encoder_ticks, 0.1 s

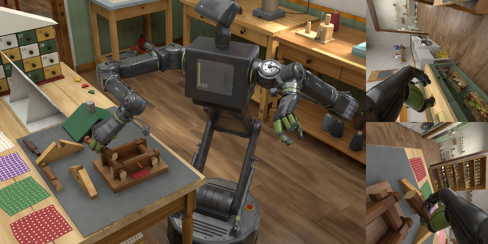R joints 89 37 -88 92 43 -103 54, 567 -278 155, -15 -51 -85, 96 -28 0, 20, tips 15 28 124, 23 63 125, 6 63 125, -10 43 56, -22 42 50. L joints 59 73 -23 128 58 -93 -9, 444 396 310, 35 61 -71, -86 50 0, 35, tips 15 -22 124, 24 -72 126, 6 -72 125, -10 -40 66, -21 -39 59. Torso joints 367. Base. Camera 1560 492 1049, -77 -34 -54, -40 92 0
3061,2465,1051,3094,2536,873,2661,20,15,28,124,23,63,125,6,63,125,-10,43,56,-22,42,50,2724,2882,1784,3499,2706,984,1946,35,15,-22,124,24,-72,126,6,-72,125,-10,-40,66,-21,-39,59,367,0,0,2048

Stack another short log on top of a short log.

3055,2418,1058,3053,2542,813,2715,6,17,53,115,21,49,121,5,51,120,-10,43,56,-21,41,51,2724,2883,1784,3499,2706,985,1946,35,15,-22,124,24,-72,126,7,-73,125,-10,-40,66,-21,-39,60,367,0,0,2048
